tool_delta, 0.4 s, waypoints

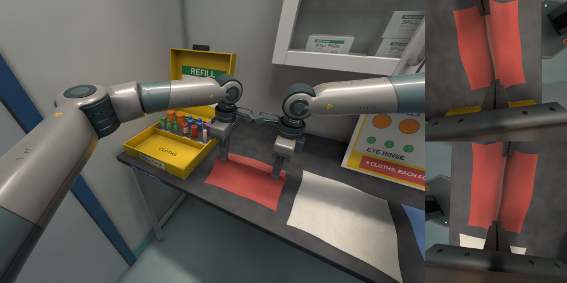R 206 424 390, 0 100 0, 47 0 88, 2. L 42 425 476, 0 100 0, -47 0 -89, 2. Base. Head -2 36. Camera 478, 0 59 81, 100 0 0

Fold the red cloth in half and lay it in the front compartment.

R500500440500500500498 L500500440500500500498 B500501500
